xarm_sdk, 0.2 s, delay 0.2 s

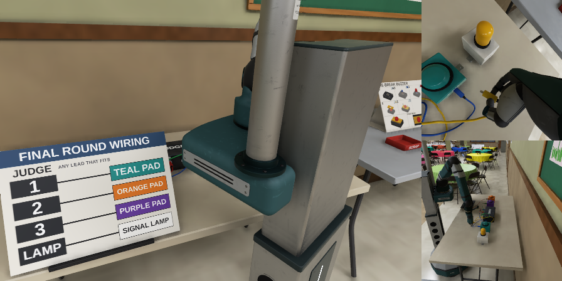R 299 -327 118, 22 54 -82, -25 -78 -58, 1, tips 18 34 106, 19 57 107, 6 45 62. Base. Camera -287 526 583, 64 -65 -41, -70 -71 4
arm.set_servo_cartesian([299.3, -327.4, 118.1, -144.7, -2.0, -19.4])
arm.set_gripper_position(12)
arm.move_thumb(17.7, 34.5, 105.6)
arm.move_index(18.6, 56.8, 107.0)
arm.move_middle(6.4, 44.9, 62.4)
base.move(0.0, 0.0, 0.0)

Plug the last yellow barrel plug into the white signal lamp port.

arm.set_servo_cartesian([282.9, -382.8, 79.9, -152.6, -12.1, -26.0])
arm.set_gripper_position(0)
arm.move_thumb(20.9, 50.4, 98.0)
arm.move_index(22.5, 39.4, 94.9)
arm.move_middle(6.4, 44.9, 62.3)
base.move(0.1, 0.0, 0.0)
